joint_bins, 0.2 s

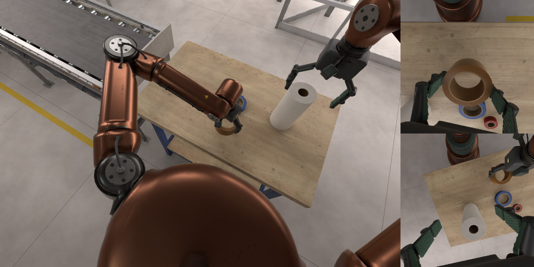R joints 110 50 -81 75 -69 98 -131, 581 -94 331, 0 0 -100, 0 100 0, 138. L joints 83 61 -84 133 74 -75 78, 497 130 75, 16 -4 -99, 25 97 0, 109. Torso joints 402. Camera 79 31 821, 37 22 -90, 50 -86 0

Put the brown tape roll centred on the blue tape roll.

128 128 128 128 128 128 128 255 129 126 129 117 132 129 121 184 128
